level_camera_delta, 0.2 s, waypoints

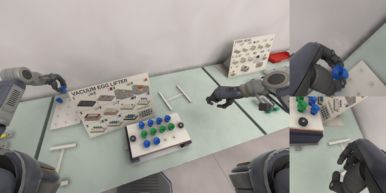R 362 481 313, 0 100 1, -91 -1 42, 7, tips 17 30 107, 18 63 108, 7 43 74, -10 40 66, -21 39 59. L -507 504 452, -1 100 1, 9 1 -100, 20, tips 14 -28 124, 24 -63 126, 6 -64 125, -10 -43 56, -22 -42 51. Base. Head 0 52. Camera 674, 0 79 61, 100 0 0

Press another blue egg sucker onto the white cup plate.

R500500500t500500500i500500500m500500500r500500500l500500500 L531457485499507499485t502480494i498511497m500507497r500500500l501501500 B500500500 E500499
